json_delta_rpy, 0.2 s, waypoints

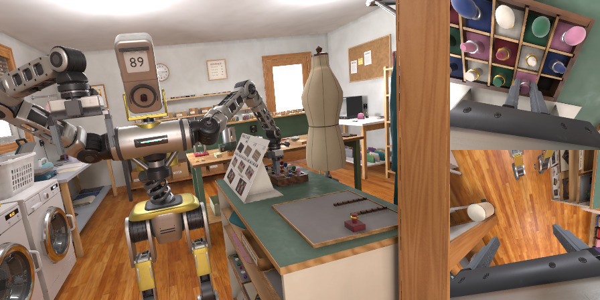R 378 -142 385, 0 0 -100, 0 100 0, 110. L -176 596 61, 1 0 -100, 100 0 1, 20. Base. Camera 1098 59 447, -96 20 -17, 23 97 -12

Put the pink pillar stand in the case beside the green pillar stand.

{"left": {"position": {"x": 0.0, "y": 0.0, "z": -4.4}, "grip": 0.00}, "base": {"forward": 0.2, "left": 0.0, "turn_left": 0.0}}
